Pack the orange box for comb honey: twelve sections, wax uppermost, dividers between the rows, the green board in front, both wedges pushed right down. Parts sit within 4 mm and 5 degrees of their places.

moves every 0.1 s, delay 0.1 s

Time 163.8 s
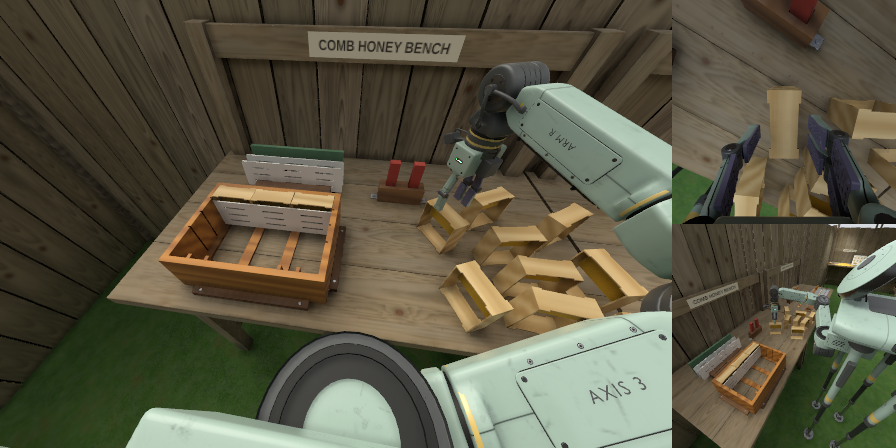C548 R570593352500600500592500538060e585548264 E508549

R500521500
R500526500
R500524500500500500476
R500517500
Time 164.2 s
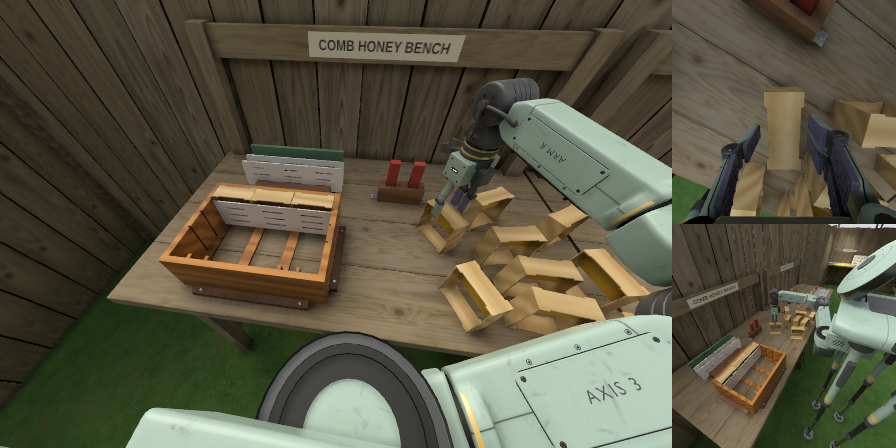C548 R570600352500600500592500538060e586551264 E508549

R500508500
hold
hold
R500500500
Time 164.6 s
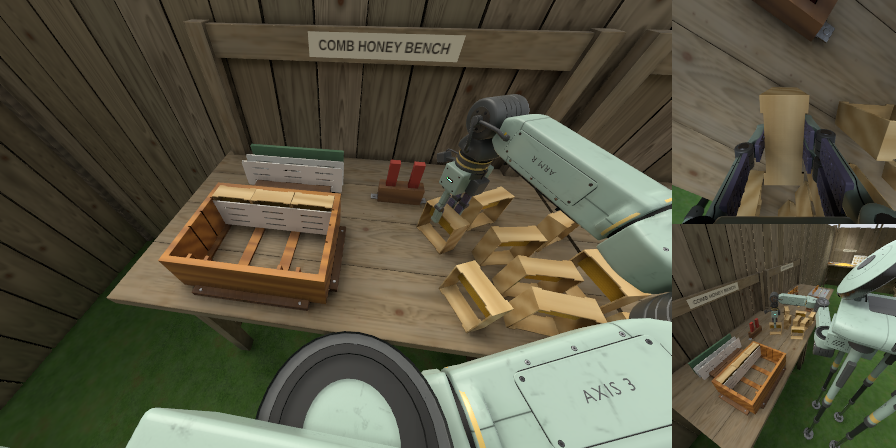C548 R570605352500600500592500538039e587553263 E508549

hold
R500500500500500500496
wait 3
R500489500
R499476500
R497461500
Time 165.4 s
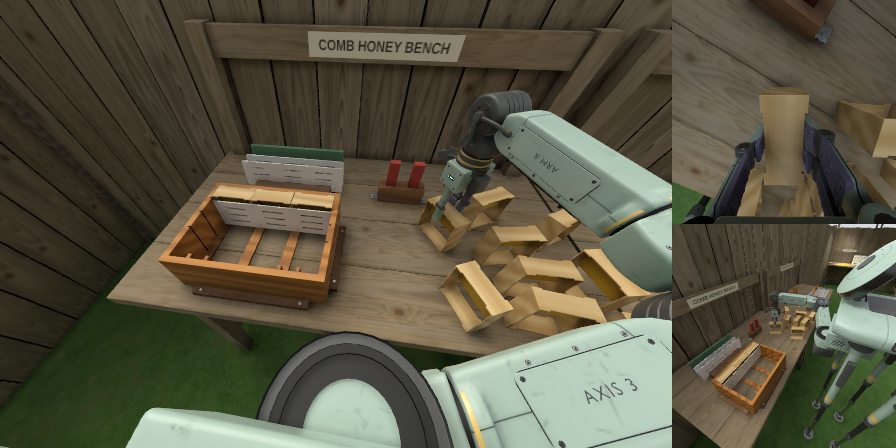C548 R570602352500600500592500538039e587553263 E508549

R495452500500499499500
R489450500500497499500
R482452499500496500500
R474457499501495500500
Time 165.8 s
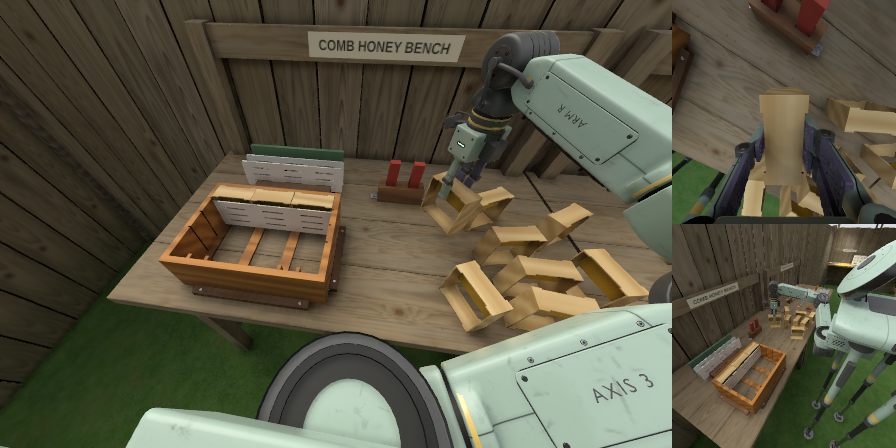C548 R566582352500600500591499541039e583543265 E508549

R466462500501493500500
R459470500501491500500
R453478499502490500500
R450487499502490500500
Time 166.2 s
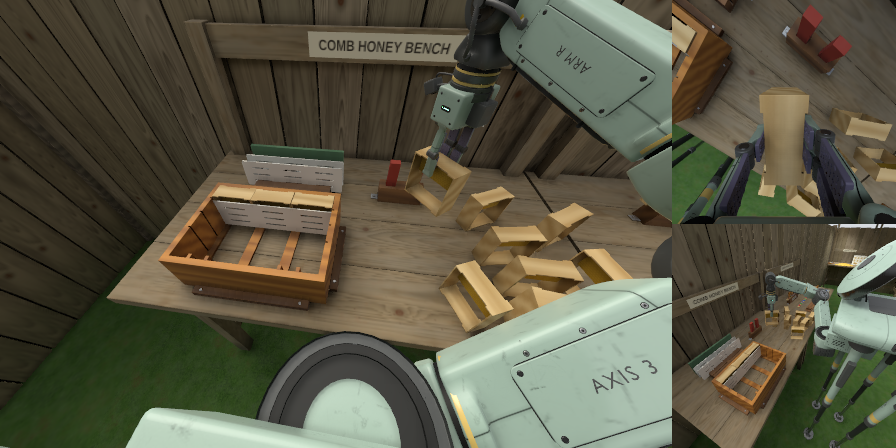C548 R550566351501600503586498551039e579535268 E508549

R447493499502489500500
R447498500502489500500
R446500499502489500500e493504527
R446500499502488499500e492506530
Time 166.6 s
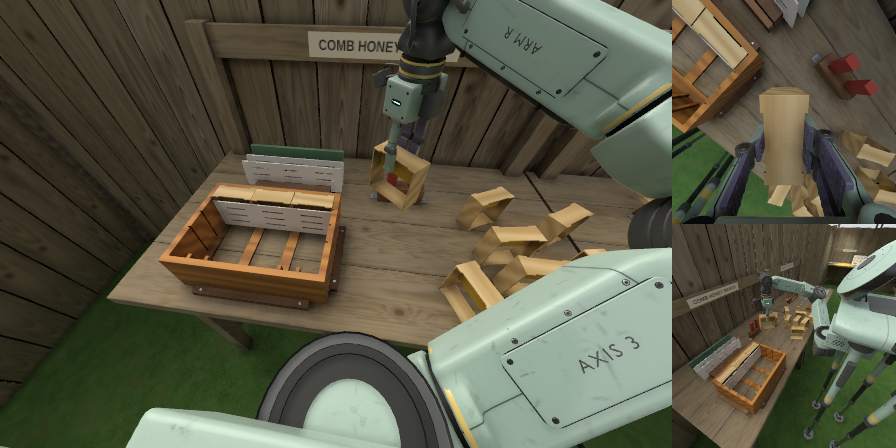C548 R528564351501600506577495564039e574531274 E508549

R447500500502488499500
R447500499502489499500
R447500499502489500500e482504534
R447500499502489500500e480507537
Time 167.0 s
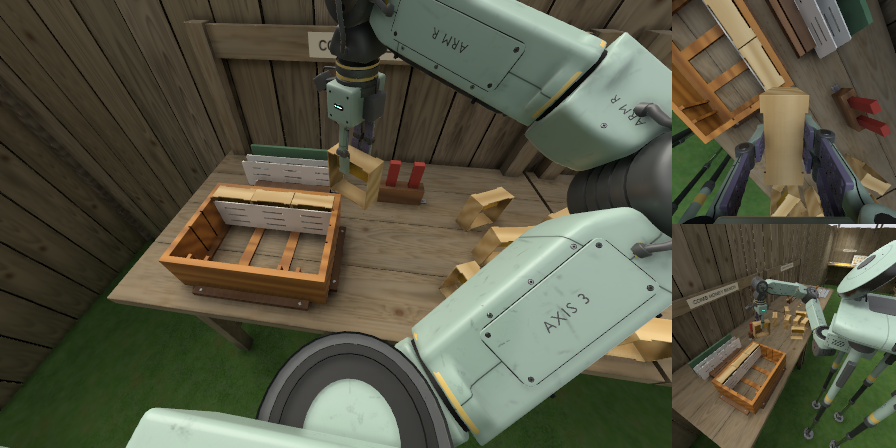C548 R505564351502600509565492576039e569531286 E508549

R447501500502489499500e475498532
R447500499502489498500e471493529
R447499499502489499500e469503535
R446500499502489499500e466504535
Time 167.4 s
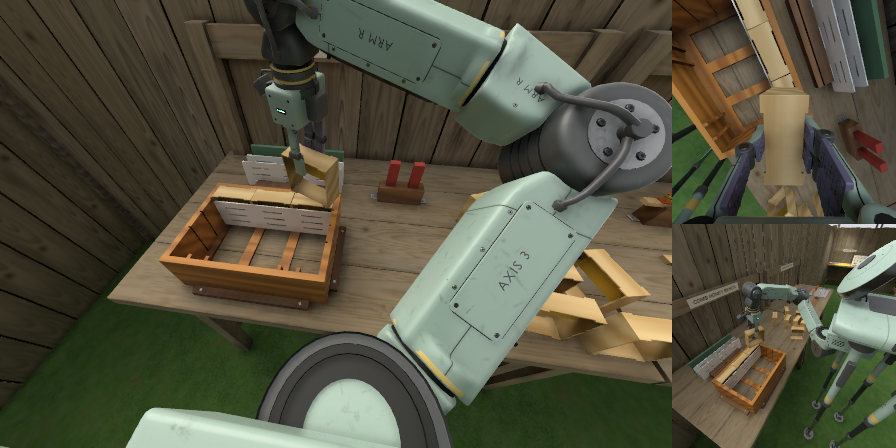C548 R482564350503599512551488585039e558531301 E508549

R447500500502489499500e463497528
R447499499502489499500e460495524
R446500499502489499500e457505528
R446501499502489498500e454506527
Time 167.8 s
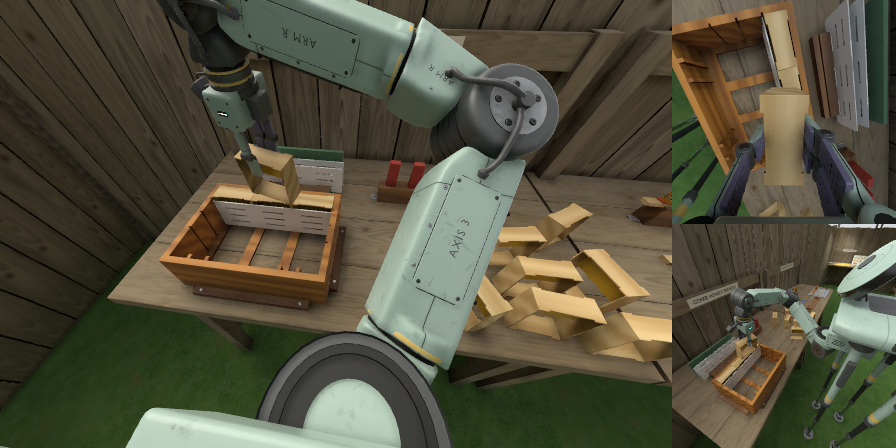C548 R458564350502599515536485592039e542530314 E508549

R448501499502489498500e455500519
R450501499503489499500
R456503500503491499500
R464506500502493499500
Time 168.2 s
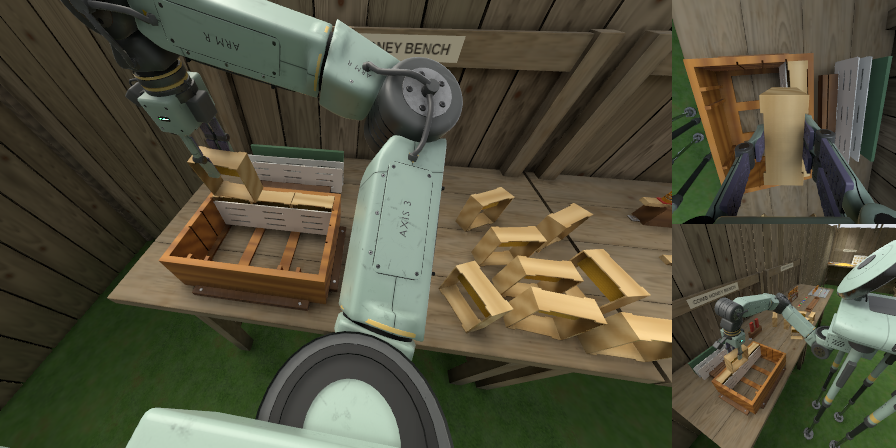C548 R436565350503598518520481596039e522531323 E508549

R473508500501494499500
R486509500
R496509500
hold
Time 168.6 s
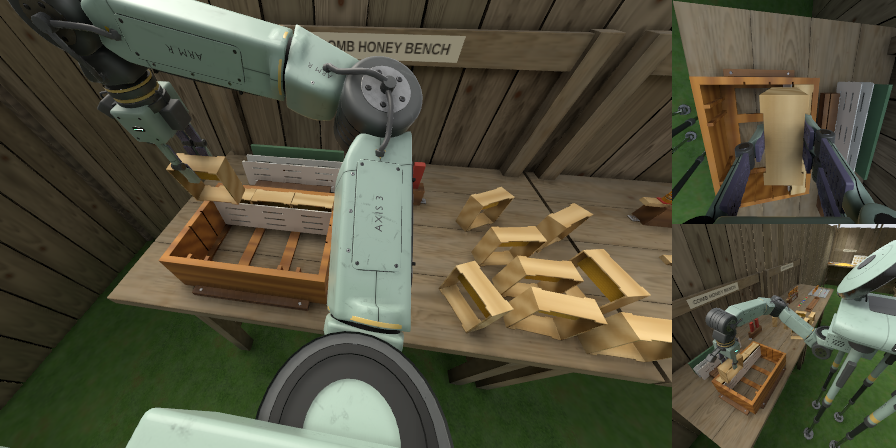C548 R427568349503598520513480597039e511531325 E508549

R501502500
hold
hold
R500511500
R500524500499500500500
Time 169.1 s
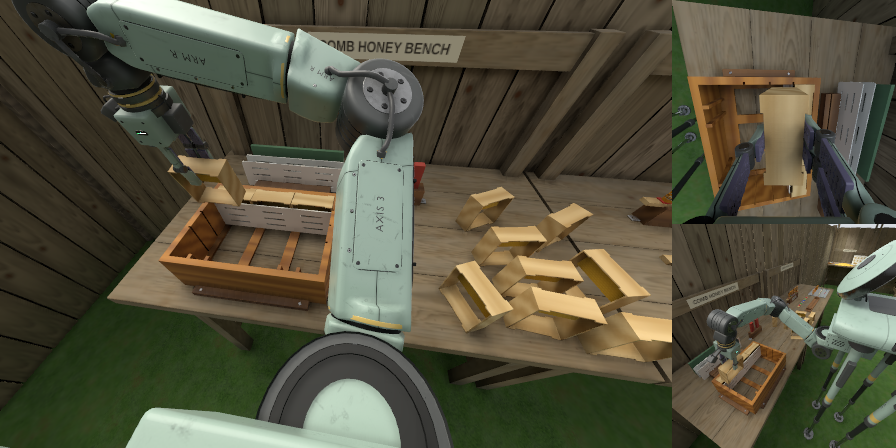C548 R427569349503598520514480597039e512532326 E508549

R501535500
R500539500
R500544500
R500544500
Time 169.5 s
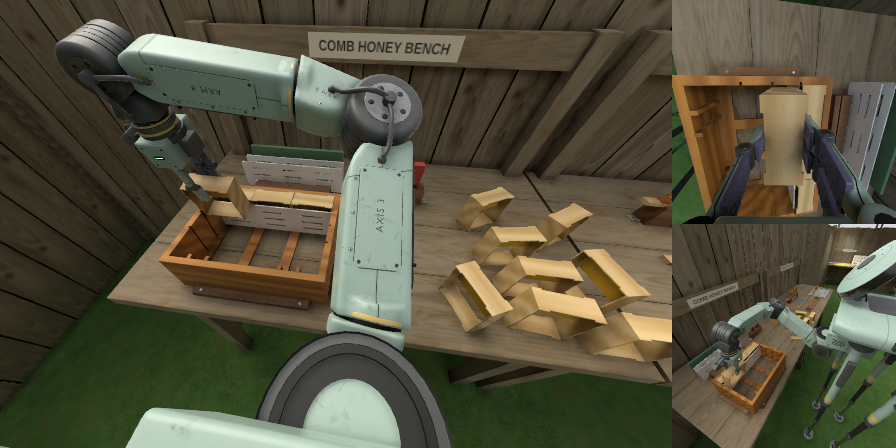C548 R427582349503598519514481597039e513537328 E508549

R499538501
R498531502
R498521502
R499512502
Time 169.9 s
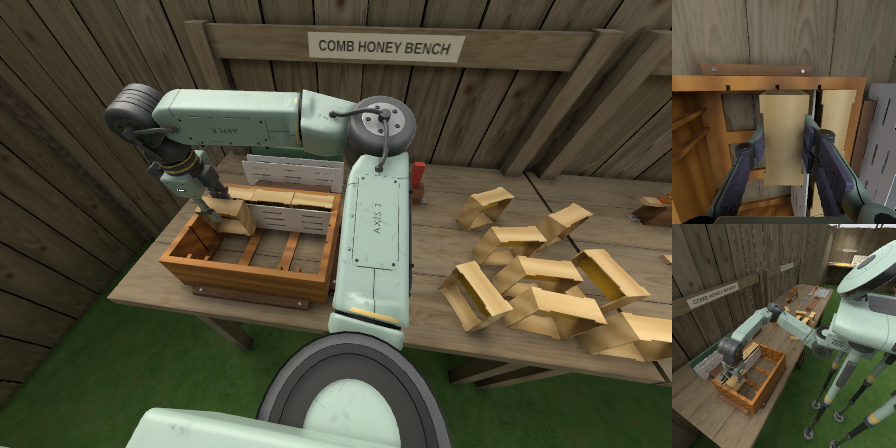C548 R426599350503598519514481597039e514545331 E508549

R499505501
hold
hold
R500500500500500500510
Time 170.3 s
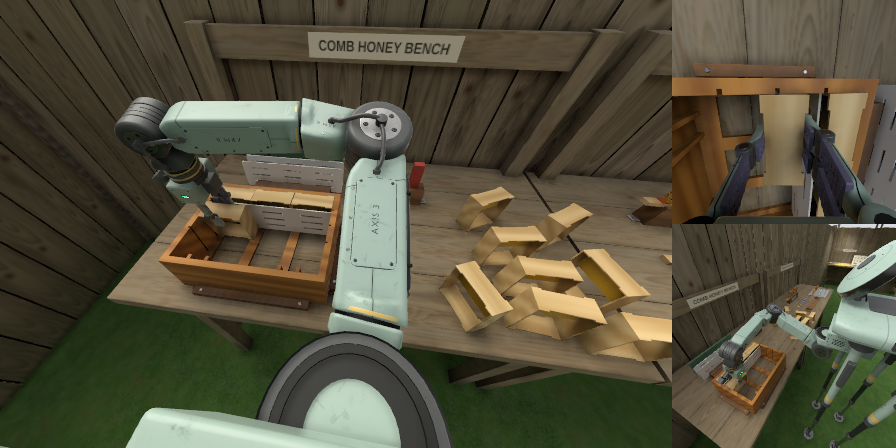C548 R426603350503598519514481597039e514546332 E508549

R500500500500500500508
hold
hold
R500493500
